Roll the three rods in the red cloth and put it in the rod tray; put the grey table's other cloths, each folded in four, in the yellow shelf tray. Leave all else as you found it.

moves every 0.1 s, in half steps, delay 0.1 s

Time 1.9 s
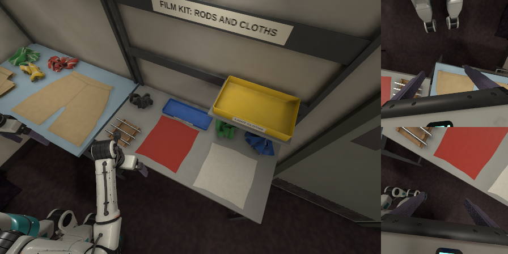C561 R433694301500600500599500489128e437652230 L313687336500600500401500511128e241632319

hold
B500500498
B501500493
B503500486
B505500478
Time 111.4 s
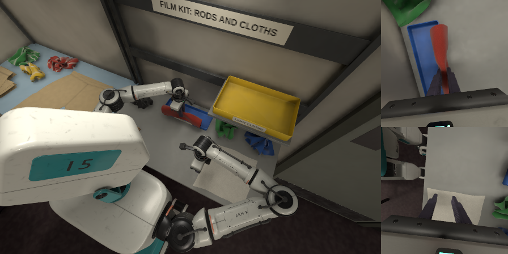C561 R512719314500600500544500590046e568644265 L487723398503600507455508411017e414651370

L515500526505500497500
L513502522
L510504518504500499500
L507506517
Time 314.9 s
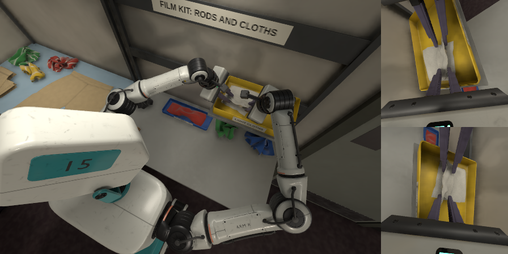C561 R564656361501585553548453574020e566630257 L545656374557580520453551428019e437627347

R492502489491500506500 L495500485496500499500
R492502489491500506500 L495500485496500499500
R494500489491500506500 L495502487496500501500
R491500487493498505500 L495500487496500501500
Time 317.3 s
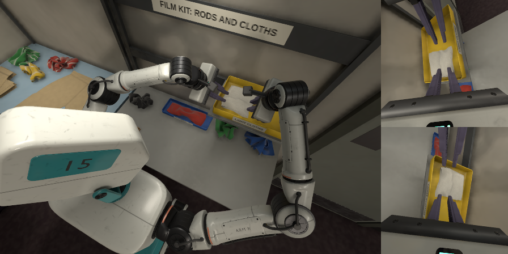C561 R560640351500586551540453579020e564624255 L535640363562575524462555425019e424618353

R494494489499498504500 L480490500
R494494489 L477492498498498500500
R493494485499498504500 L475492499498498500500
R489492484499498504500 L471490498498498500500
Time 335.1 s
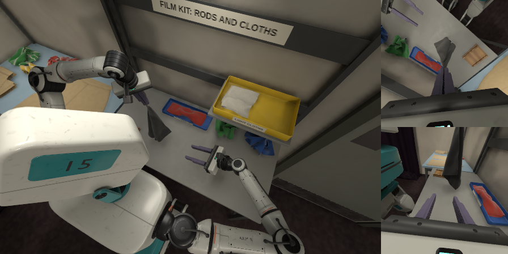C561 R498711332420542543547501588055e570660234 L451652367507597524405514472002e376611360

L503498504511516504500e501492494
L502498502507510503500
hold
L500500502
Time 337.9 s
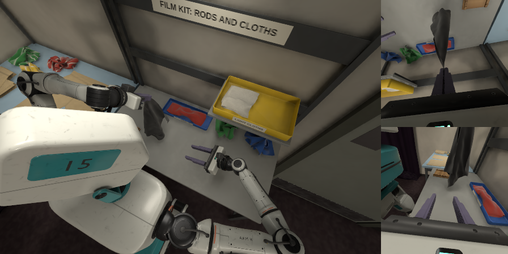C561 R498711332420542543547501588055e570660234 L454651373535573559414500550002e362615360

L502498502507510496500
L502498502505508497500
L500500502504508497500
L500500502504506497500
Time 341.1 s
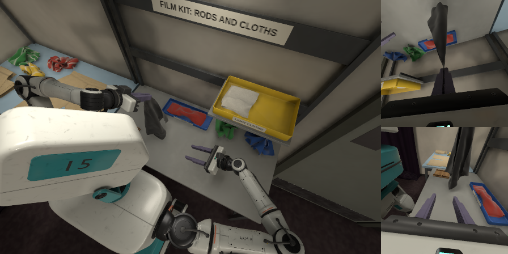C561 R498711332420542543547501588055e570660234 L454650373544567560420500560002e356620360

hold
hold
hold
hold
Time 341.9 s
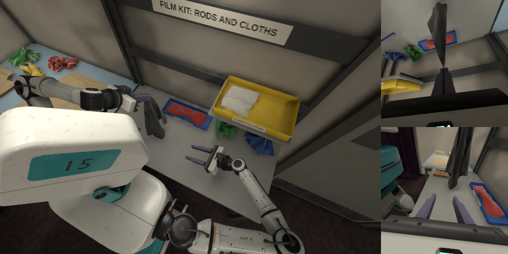C561 R498711332420542543547501588055e570660234 L454650373544567560420500560002e356620360

hold
hold
hold
hold
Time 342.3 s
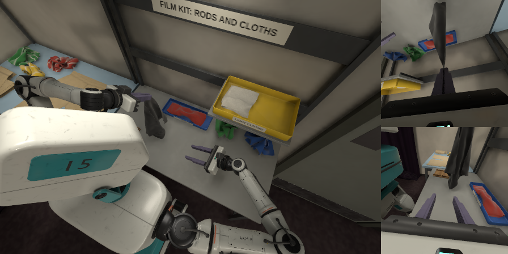C561 R498711332420542543547501588055e570660234 L454650373544567560420500560002e356620360

hold
hold
hold
hold
hold
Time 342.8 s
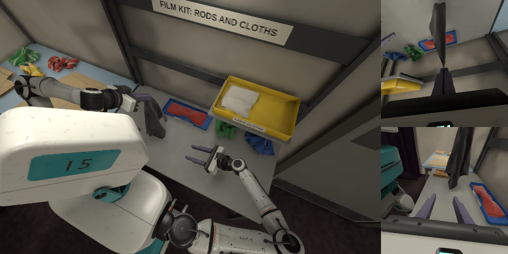C561 R498711332420542543547501588055e570660234 L454650373544567560420500560002e356620360

hold
hold
hold
hold
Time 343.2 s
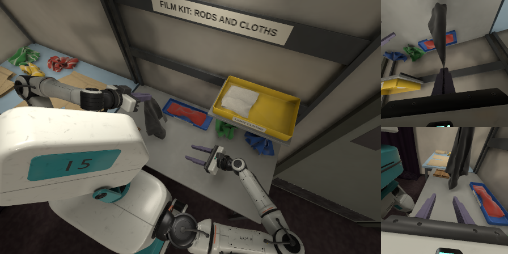C561 R498711332420542543547501588055e570660234 L454650373544567560420500560002e356620360

hold
hold
hold
hold
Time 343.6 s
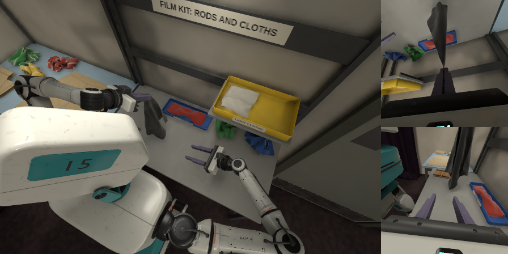C561 R498711332420542543547501588055e570660234 L454650373544567560420500560002e356620360

hold
R496500501
R495498503 L500500500500502500500
R491498506 L500500500500504500500
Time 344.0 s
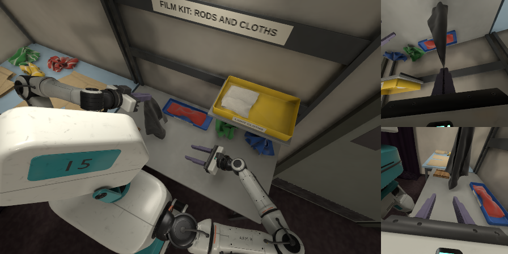C561 R497711332420542543547501588055e570660234 L454650373544567560420499560002e356620360

R487498509502500500497 L498500498500504500500
R482498510 L498500498500504500500
R478496511500498500500 L498500498500506500500
R474496513 L498500498500508500500
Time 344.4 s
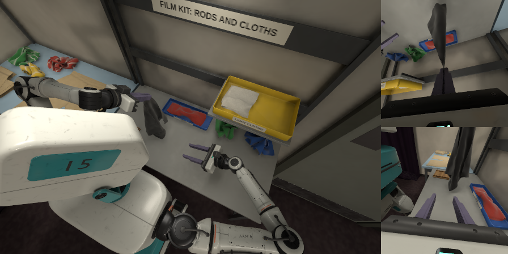C561 R494711334420542543547500588055e571660236 L454650373546567558422499562002e354621360

R467496519500498500497 L498500498500510500500
R461494520 L495500497500510500500
R458494523500498500500 L495500497500512498500
R454492525500498500500 L495500497500512498500
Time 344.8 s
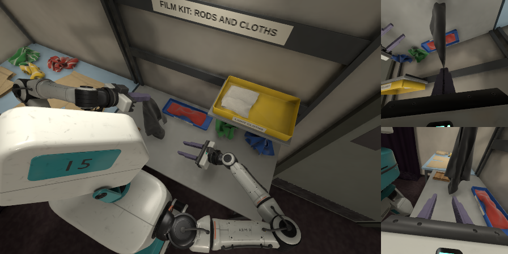C561 R486710338419542541546500589049e571660243 L453650373550567555427500568002e351624359

R450492526500498500496 L494500499500512500500
R450492526500498500500 L495498497498514500500
R452494526500498500500 L495500497498514500500
R454494525 L495502497500512500500
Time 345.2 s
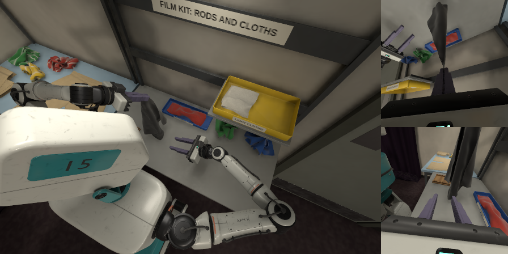C561 R476708344418542540544500590045e570660255 L452650372556567549434500575002e346628359

R456494523502498500497 L495502497500508500500
R459494520 L495506497500506500500
R465494519500498500500 L498508498500506500500
R473496516 L498508498500506500500
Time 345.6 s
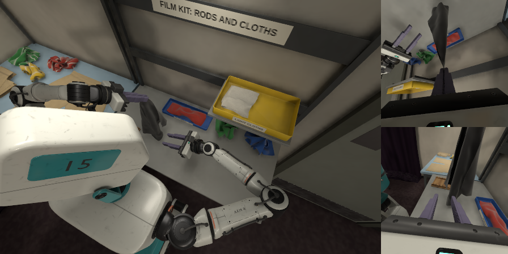C561 R466707349418542539543500591042e568659266 L451651371559567545439500579002e343631358

R478496513 L498508498
R482496510 L498506498500502500500
R485498507500500500497 L498506498500502500500
R491498506 L500504498500502500500
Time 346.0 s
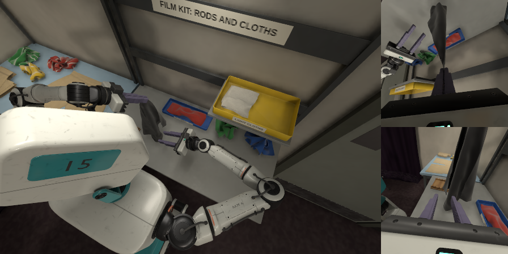C561 R461706351418542538542500591042e566658272 L451653371560567544441500581002e341632357

R495498503 L500502500500502500500
R496500501
R498500500500498500500
hold
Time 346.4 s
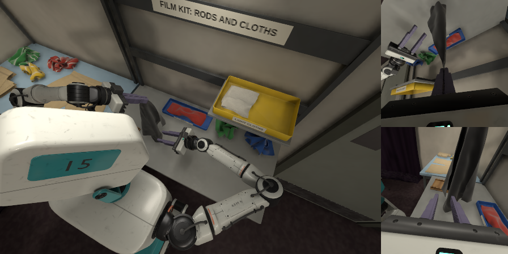C561 R460706352418542538542500591039e566657274 L451653371560567543442500581002e341633357

hold
hold
hold
hold
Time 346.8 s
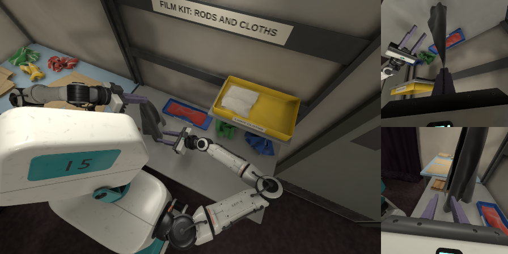C561 R460706352417542537541500591039e566658274 L451653371560567543442500581002e341633357

hold
hold
hold
hold
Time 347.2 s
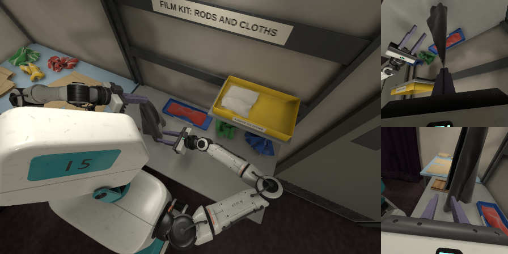C561 R460706352417542538541500591039e566658274 L451653371560567543442500581002e341633357

hold
hold
hold
hold
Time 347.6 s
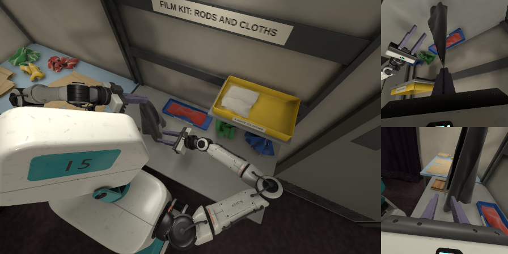C561 R460706352417542538541500591039e566658274 L451653371560567543442500581002e341633357

hold
hold
hold
hold
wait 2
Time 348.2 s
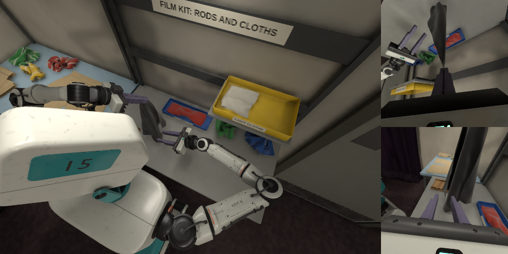C561 R460706352417542538541500591039e566658274 L451653371560567543442500581002e341633357

hold
hold
hold
hold
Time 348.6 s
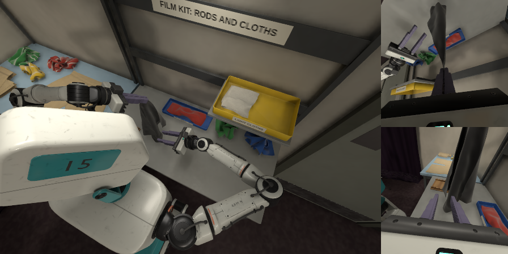C561 R460706352417542538541500591039e566658274 L451653371560567543442500581002e341633357

hold
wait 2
R498502500
R494506501500500500497
R491510504
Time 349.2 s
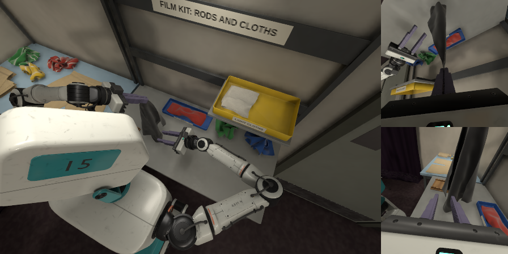C561 R460706352417542538541500591039e566658274 L451653371560567543442500581002e341633357

R487510505
R481514506
R475516507500500500494
R471518510
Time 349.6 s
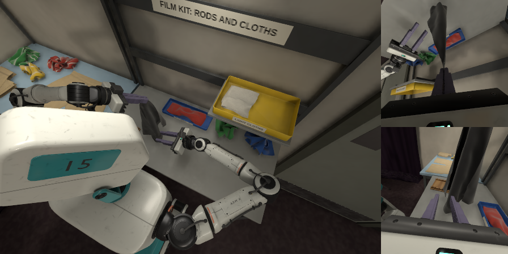C561 R457708353417542537541500591036e564659277 L451653371560567543442500581002e341633357

R471520510
R471518510
R473516509
R479512508
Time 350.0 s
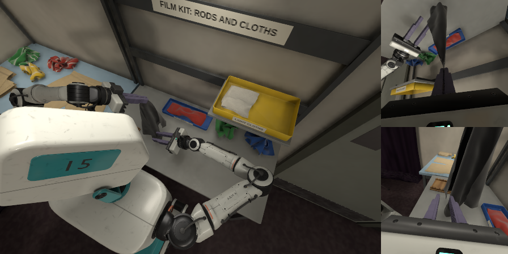C561 R451712355417542537541500591030e561660284 L451653371560567543442500581002e341633357

R485508507
R489506504
R493504504
hold
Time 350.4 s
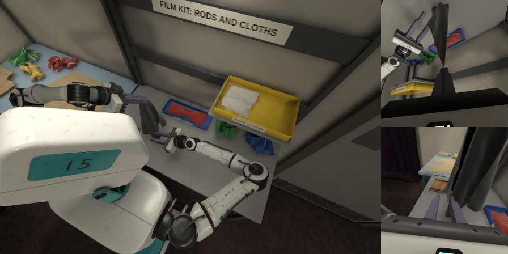C561 R447714357417542537541500591030e558661288 L451653371560567543442500581002e341633357

hold
hold
hold
hold
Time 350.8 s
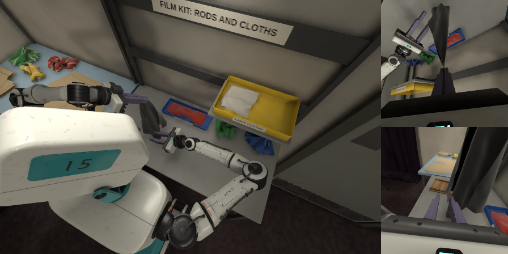C561 R446715357417542537541500591030e558661289 L451653371560567543442500581002e341633357

hold
hold
hold
hold
hold
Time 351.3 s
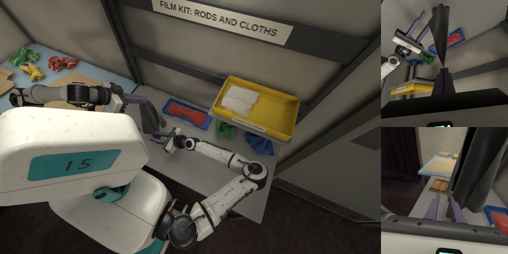C561 R446715357417542537541500591030e558661288 L451653371560567543442500581002e341633357

hold
hold
hold
hold
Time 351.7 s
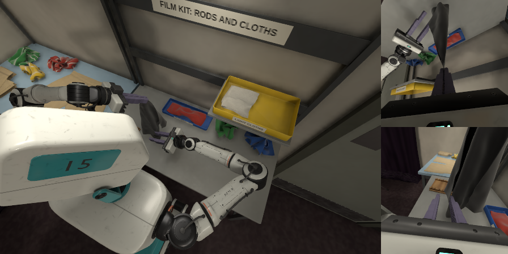C561 R446715357417542537541500591030e558661288 L451653371560567543442500581002e341633357

hold
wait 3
R498502500500500500492
R496502501500500500484
R498504500
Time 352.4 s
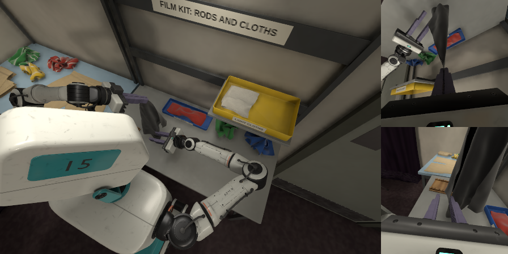C561 R446715357417542537541500591030e558661289 L451653371560567543442500581002e341633357

R498502500
hold
hold
R500500500500500500486
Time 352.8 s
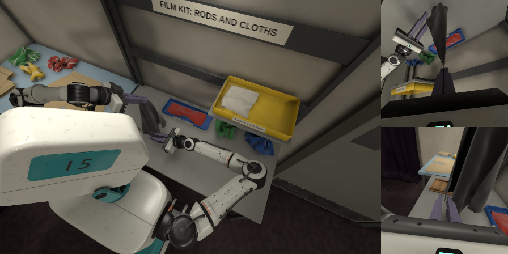C561 R446715357417542537541500591014e558661289 L451653371560567543442500581002e341633357

hold
hold
hold
hold
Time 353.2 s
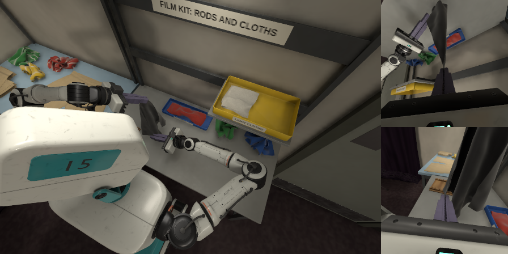C561 R446715357417542537541500591002e558661289 L451653371560567543442500581002e341633357

hold
hold
hold
hold
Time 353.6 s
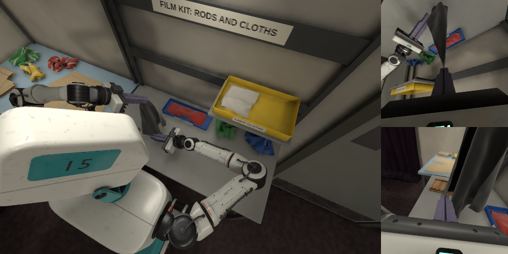C561 R446715357417542537541500591002e558661289 L451653371560567543442500581002e341633357

hold
hold
hold
hold
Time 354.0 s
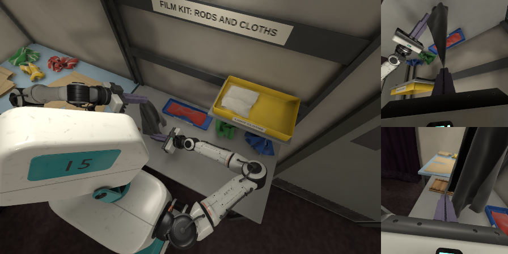C561 R446715357417542537541500591002e558661289 L451653371560567543442500581002e341633357

hold
hold
hold
hold
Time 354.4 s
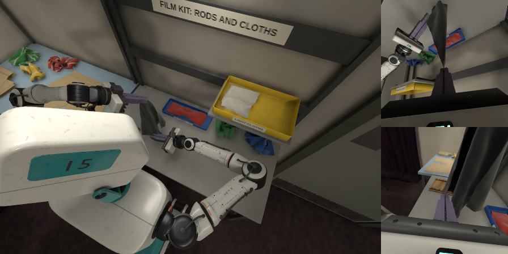C561 R446715357417542537541500591002e558661289 L451653371560567543442500581002e341633357

hold
hold
hold
hold
hold
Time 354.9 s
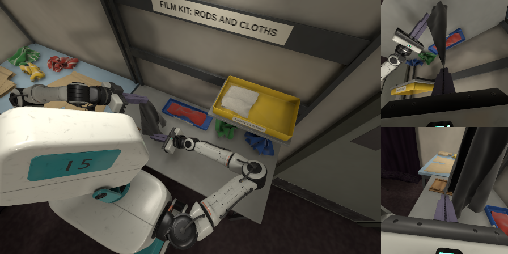C561 R446715357417542537541500591002e558661289 L451653371560567543442500581002e341633357

R505500497500500498500 L498502498498496500500
R509500494499502496500 L495504497496492499500
R511500492497502495500 L495504497496490499500
R512500489497500495500 L493502497496490501500
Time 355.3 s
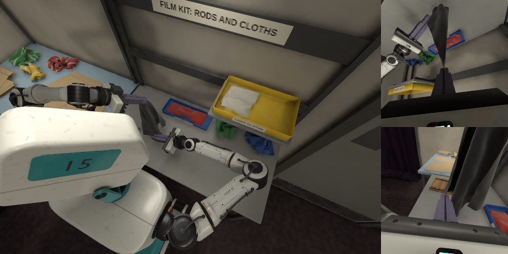C561 R447715356419544538542500591002e558659289 L450654371559568544438502579002e341633357

R512500489497498495500 L493504497496490501500
R512500489497500495500 L495504497496488499500
R514498489497500495500 L493504497496488499500e505486497
R516498489496500493500 L491504498494486499500
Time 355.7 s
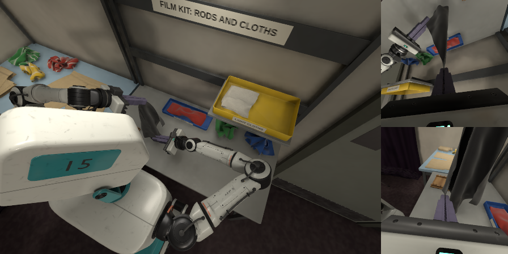C561 R450715354420548537542500591002e558653288 L449655370555569547432505573002e342631358

R516498487496500493500 L493506495494484499500
R516498487496500493500 L491508496494484499500
R518496486496500491500 L491506496492482500500
R519494484496500491500 L491506496490480500500
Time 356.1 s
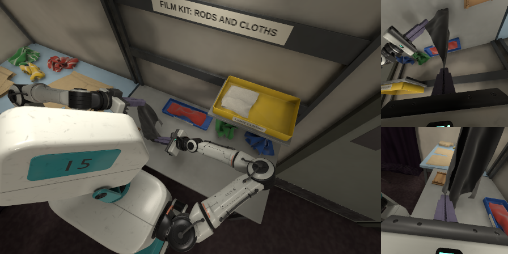C561 R453714351423553536542500591002e559647286 L447656369550571550424508564002e344628357

R521494482494500491500e492448491 L489508496490478500500
R521492482494500489500e494450489 L489508496492478500500
R521490482493500487500e497458484 L487508495492476500500
R525490481493500487500 L486508493490476500500
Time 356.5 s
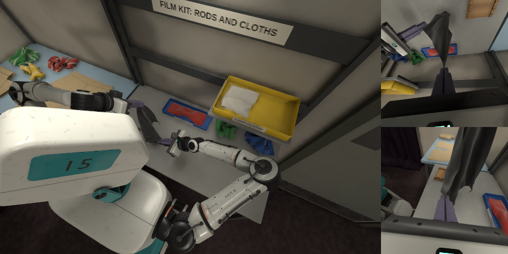C561 R458713347428560534542500591002e558637284 L444658368541574553414513550002e347625358

R525488481493500487500 L486510493488474500500
R523486481493500487500 L486510493488472500500
R522484479493500487500 L484510493487470498500e518478496
R524482479493500485500e495464476 L484510493487470498500
